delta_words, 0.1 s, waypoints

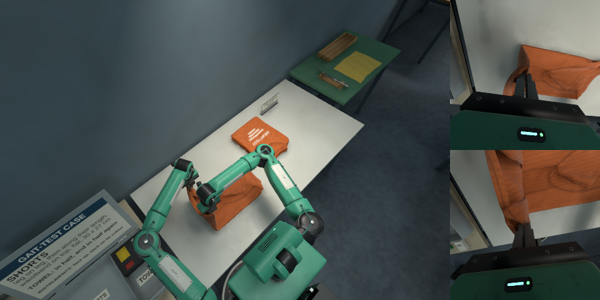R -124 1198 446, 0 100 0, 76 0 65, 3. L -240 1197 586, -1 100 1, 76 0 64, 3. Base. Camera 2240, -3 82 56, 100 4 0

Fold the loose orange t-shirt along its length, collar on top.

R right 29 up 25 away 25 tipaway 2 tipright 3 close 2 L right 30 up 24 away 24 tipaway 2 tipright 2 close 3 B500500500
